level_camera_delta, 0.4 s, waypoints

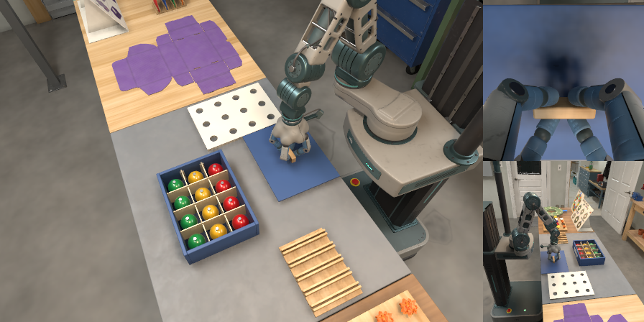R 98 899 662, 0 100 0, -37 0 -93, 22, tips 0 -21 157, 21 0 156, 0 20 156, -20 0 157. Base. Camera 931, -5 82 57, 100 7 0

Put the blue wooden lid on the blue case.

R490440490500499500485t500521489i470501482m500471482r532501480 B500500500
